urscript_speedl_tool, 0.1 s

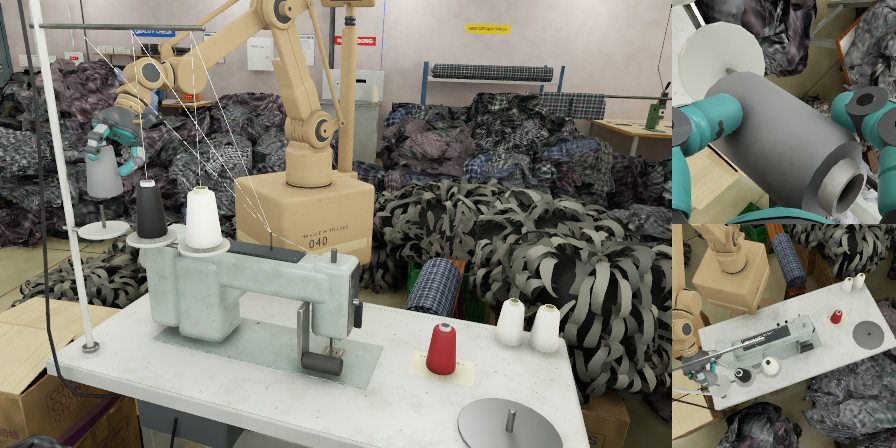R -489 223 1010, -25 79 -56, -85 -46 -26, 62, tips 0 -39 119, 37 21 119, -36 21 119. Camera 1458, 1 33 94, 100 -3 0

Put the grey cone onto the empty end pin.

speedl(in_tool([0.050, 0.008, 0.038, -0.03, -0.07, 0.09]), a=5)
rq_move(164)
set_thumb([0.000, 0.000, 0.000])
set_index([0.000, 0.000, 0.000])
set_middle([0.000, 0.000, 0.000])
